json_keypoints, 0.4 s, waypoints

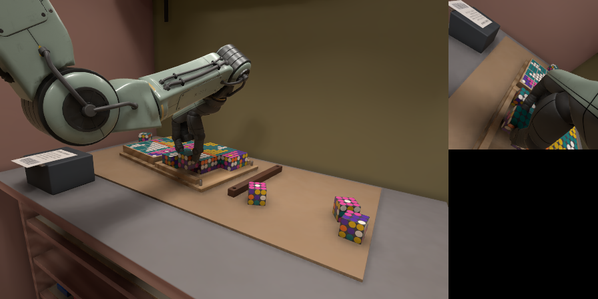R 578 -116 77, 1 0 -100, 46 89 0, 21, tips 20 28 149, 21 82 150, 8 54 76, -13 51 67. Base. Camera -70 -377 296, 93 23 -28, 25 -97 4
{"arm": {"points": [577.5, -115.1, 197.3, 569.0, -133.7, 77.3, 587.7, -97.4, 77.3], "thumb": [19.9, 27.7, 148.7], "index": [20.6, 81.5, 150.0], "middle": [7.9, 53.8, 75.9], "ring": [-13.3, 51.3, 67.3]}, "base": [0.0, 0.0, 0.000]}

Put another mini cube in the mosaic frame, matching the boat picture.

{"arm": {"points": [576.7, -114.7, 182.7, 571.9, -126.6, 62.7, 583.6, -103.8, 62.7], "thumb": [20.9, 33.7, 147.7], "index": [21.1, 76.0, 149.0], "middle": [7.9, 53.1, 76.4], "ring": [-13.3, 50.7, 67.6]}}
